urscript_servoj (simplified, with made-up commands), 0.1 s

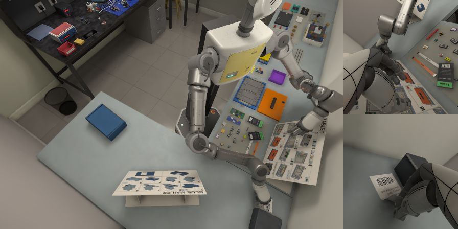R joints 48 34 -70 82 11 -61 84, 749 -152 24, 14 -2 -99, 98 -14 14, 0, tips 19 46 123, 19 59 124, 7 49 68, -11 46 60. L joints 26 39 -16 130 69 -93 -9, 521 181 202, -2 1 -100, -37 93 1, 38, tips 14 -24 134, 26 -77 136, 7 -77 135, -11 -43 72. Torso joints 810. Base. Camera 594 -622 1092, -44 20 -87, 41 91 0
right: servoj([0.8298, 0.5850, -1.2254, 1.4284, 0.1932, -1.0725, 1.4681])
right: rq_move(255)
right: set_thumb([0.019, 0.046, 0.123])
right: set_index([0.019, 0.059, 0.124])
right: set_middle([0.007, 0.049, 0.068])
right: set_ring([-0.011, 0.046, 0.060])
left: servoj([0.4524, 0.6886, -0.2808, 2.2625, 1.2101, -1.6155, -0.1614])
left: rq_move(163)
left: set_thumb([0.014, -0.024, 0.134])
left: set_index([0.026, -0.077, 0.136])
left: set_middle([0.007, -0.077, 0.135])
left: set_ring([-0.011, -0.043, 0.072])
set_torso([0.810])
set_base([0.000, 0.000, 0.0000])

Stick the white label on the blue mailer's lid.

right: servoj([0.8354, 0.6075, -1.2253, 1.4491, 0.1948, -1.0319, 1.4379])
right: set_thumb([0.022, 0.068, 0.110])
right: set_index([0.023, 0.040, 0.112])
right: set_middle([0.007, 0.048, 0.068])
right: set_ring([-0.011, 0.045, 0.061])
left: servoj([0.4502, 0.6891, -0.2804, 2.2661, 1.2092, -1.6153, -0.1604])
left: rq_move(161)
left: set_thumb([0.014, -0.023, 0.134])
left: set_index([0.026, -0.078, 0.136])
set_base([0.000, 0.000, 0.0002])
